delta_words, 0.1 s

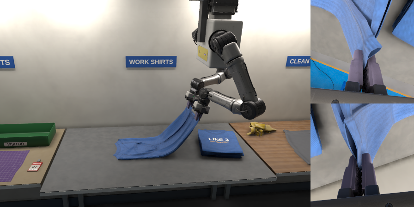R 259 666 1737, -28 96 -5, -95 -28 -13, 5. L 286 666 1529, -27 96 -3, 95 27 12, 5. Base. Camera 944, 1 35 94, 100 -2 0

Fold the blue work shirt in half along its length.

R right 3 up 25 away 1 tipleft 1 close 5 L right 3 up 25 away 1 tipleft 1 close 1 B500500500
